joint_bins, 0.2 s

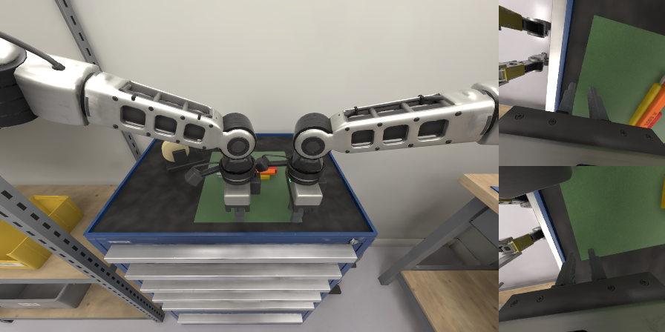R joints 104 33 -112 111 96 -72 -14, 392 -107 34, 0 0 -100, 100 0 0, 24. L joints 107 15 -115 102 103 -67 -9, 393 23 34, 0 0 -100, 100 0 0, 24. Torso joints 480. Base. Head 0 40. Camera 125 0 402, 77 0 -64, 0 -100 0

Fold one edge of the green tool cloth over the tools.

126 118 131 123 128 128 134 56 129 138 126 135 125 129 125 55 128 128 128 128 128 128
